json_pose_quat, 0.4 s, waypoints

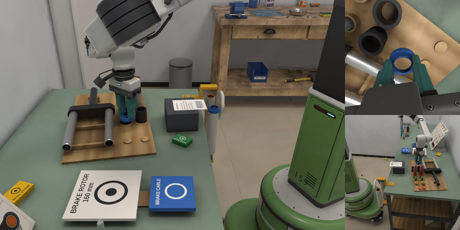R 620 -252 83, 0 -1 -100, -50 87 -1, 33. Base. Camera 840 590 558, -36 -79 -49, -91 42 0
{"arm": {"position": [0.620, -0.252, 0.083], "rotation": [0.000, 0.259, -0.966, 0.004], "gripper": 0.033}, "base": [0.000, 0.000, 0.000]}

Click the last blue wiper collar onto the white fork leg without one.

{"arm": {"position": [0.543, -0.282, 0.129], "rotation": [0.000, 0.177, -0.984, 0.001], "gripper": 0.024}}
